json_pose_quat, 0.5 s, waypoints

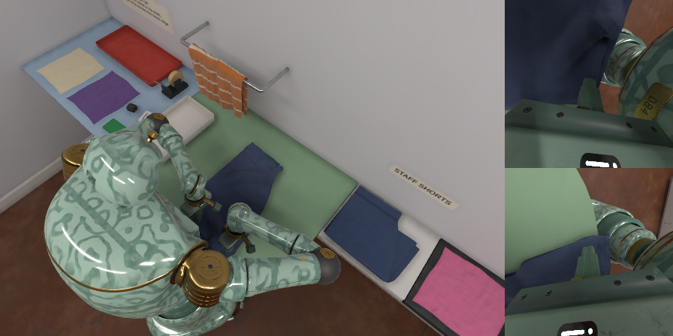R 217 -149 35, -27 3 -96, -96 1 28, 0. L 220 12 60, -19 -7 -98, -98 0 19, 0. Base. Camera 34 -411 1129, 39 33 -86, 63 -77 -1
{"right": {"position": [0.217, -0.149, 0.035], "rotation": [0.087, 0.694, -0.707, -0.109], "gripper": 0.000}, "left": {"position": [0.220, 0.012, 0.060], "rotation": [0.089, 0.706, -0.701, -0.043], "gripper": 0.000}, "base": [0.000, 0.000, 0.000]}

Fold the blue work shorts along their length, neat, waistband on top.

{"right": {"position": [0.217, -0.149, 0.019]}, "left": {"position": [0.216, 0.011, 0.037], "rotation": [0.096, 0.704, -0.702, -0.050]}}
